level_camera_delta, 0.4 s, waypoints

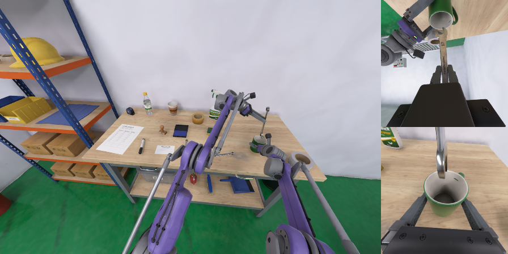R 454 638 590, 15 57 81, 98 0 -19, 78. L 420 431 596, 86 46 -22, 25 0 97, 17. Camera 682, 0 63 77, 100 0 0

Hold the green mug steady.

R500500500500500500490 L499512501500500499483
